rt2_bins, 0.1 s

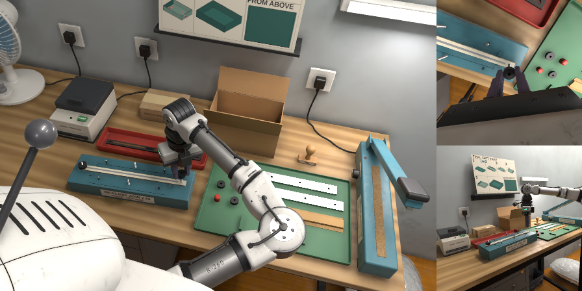R 673 11 108, -1 0 -100, 63 -77 0, 25. Base. Camera 58 -219 945, 66 14 -74, 26 -97 5

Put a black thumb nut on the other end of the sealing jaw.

0 128 128 126 128 128 128 218 128 128 128
